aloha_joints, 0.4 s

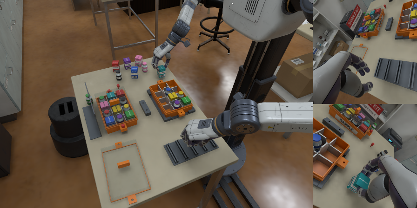R joints -19 52 -29 131 -3 -62 61, 340 -246 75, 2 0 -100, 100 -3 2, 30, tips 15 25 124, 23 70 125, 7 70 126, -10 40 63, -21 39 56. L joints 38 70 -61 110 76 -40 -14, 471 275 153, 0 0 -100, -68 74 0, 23, tips 15 -28 124, 24 -66 126, 6 -66 125, -10 -41 66, -21 -39 59. Torso joints 879. Base. Camera 769 579 761, -30 -62 -72, -90 43 0
[0.658, 1.227, -1.060, 1.923, 1.331, -0.699, -0.243, 0.24, 0.015, -0.028, 0.124, 0.024, -0.066, 0.126, 0.006, -0.066, 0.125, -0.010, -0.041, 0.066, -0.021, -0.039, 0.059, -0.338, 0.915, -0.508, 2.294, -0.056, -1.076, 1.057, 0.31, 0.015, 0.025, 0.124, 0.023, 0.070, 0.125, 0.007, 0.070, 0.126, -0.010, 0.040, 0.063, -0.021, 0.039, 0.056, 0.879, 0.000, 0.000, 0.000]

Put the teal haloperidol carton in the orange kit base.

[0.657, 1.226, -1.061, 1.921, 1.331, -0.696, -0.245, 0.24, 0.015, -0.028, 0.124, 0.024, -0.066, 0.126, 0.006, -0.065, 0.125, -0.010, -0.041, 0.065, -0.021, -0.039, 0.059, -0.096, 0.694, -0.645, 2.373, -0.069, -1.410, 0.949, 0.16, 0.017, 0.038, 0.121, 0.023, 0.062, 0.124, 0.006, 0.061, 0.122, -0.010, 0.040, 0.060, -0.021, 0.040, 0.053, 0.880, 0.000, 0.000, 0.000]
